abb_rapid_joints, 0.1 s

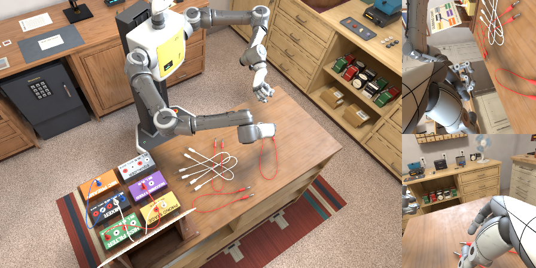R joints 76 47 -58 72 119 -57 11, 739 -84 179, -38 55 -74, 82 57 0, 11, tips 16 31 122, 18 71 124, 7 47 80, -11 43 71. L joints 78 57 -73 117 39 -39 -6, 697 42 230, 83 -1 -56, 1 100 0, 12, tips 16 -31 122, 18 -71 123, 7 -47 80, -11 -43 71. Torso joints 676. Base. Camera 937 -914 1288, -31 46 -83, 82 58 2
T_ROB_R: MoveAbsJ [76.4,46.6,-57.9,71.8,119.2,-57.4,11.4], vmax, fine, tool0;
T_ROB_R: g_MoveTo 11.2;
T_ROB_R: Set_thumb [16.5,31.2,122.3];
T_ROB_R: Set_index [18.0,70.7,123.8];
T_ROB_R: Set_middle [6.8,46.5,79.6];
T_ROB_R: Set_ring [-10.7,43.2,71.1];
T_ROB_L: MoveAbsJ [78.1,56.5,-73.2,117.5,38.8,-39.2,-6.3], vmax, fine, tool0;
T_ROB_L: g_MoveTo 11.9;
T_ROB_L: Set_thumb [16.4,-30.7,122.1];
T_ROB_L: Set_index [18.0,-70.6,123.5];
T_ROB_L: Set_middle [6.9,-47.2,80.2];
T_ROB_L: Set_ring [-10.9,-43.2,71.1];
Set_torso [676.0];
Set_base [0.0,0.0,0.0];

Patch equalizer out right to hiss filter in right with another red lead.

T_ROB_R: MoveAbsJ [73.8,44.9,-59.5,71.6,116.1,-52.3,12.8], vmax, fine, tool0;
T_ROB_R: g_MoveTo 11.5;
T_ROB_R: Set_thumb [16.8,31.3,122.3];
T_ROB_R: Set_index [17.4,70.2,124.0];
T_ROB_R: Set_middle [6.8,46.6,79.8];
T_ROB_R: Set_ring [-10.7,43.4,70.6];
T_ROB_L: MoveAbsJ [74.4,59.9,-73.1,119.1,36.9,-36.3,-7.5], vmax, fine, tool0;
T_ROB_L: g_MoveTo 12.0;
T_ROB_L: Set_thumb [16.3,-31.2,122.1];
T_ROB_L: Set_index [17.3,-70.6,123.5];
T_ROB_L: Set_middle [6.2,-47.3,80.0];
T_ROB_L: Set_ring [-11.0,-43.4,70.6];
Set_base [0.0,-0.1,0.0];
